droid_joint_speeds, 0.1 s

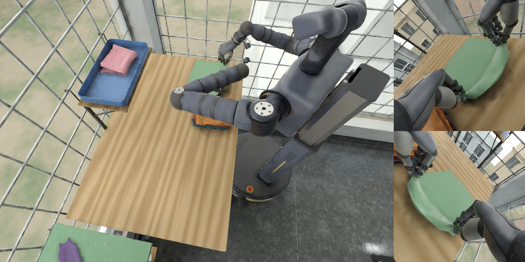R joints 40 40 -38 113 63 -79 -3, 495 -134 48, -4 -1 -100, 61 79 -4, 0, tips 14 37 125, 22 51 126, 3 52 125, -13 47 121, -28 49 109. L joints 80 22 -97 131 44 -103 116, 391 29 49, -3 -3 -100, -99 -16 4, 0, tips 15 -39 125, 22 -52 126, 3 -52 126, -13 -47 121, -28 -49 109. Torso joints 619. Base. Camera -18 641 934, 32 -32 -89, -73 -68 -2

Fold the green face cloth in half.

[0.18, -0.13, -0.02, -0.16, 0.03, -0.19, 0.18, 1.00, 0.000, 0.000, 0.000, 0.000, 0.000, 0.000, 0.000, 0.000, 0.000, 0.000, 0.000, 0.000, 0.000, 0.000, 0.000, 0.01, 0.18, 0.17, -0.02, 0.14, 0.11, -0.05, 1.00, 0.000, 0.000, 0.000, 0.000, 0.000, 0.000, 0.000, 0.000, 0.000, 0.000, 0.000, 0.000, 0.000, 0.000, 0.000, 0.000, 0.000, 0.000, 0.00]
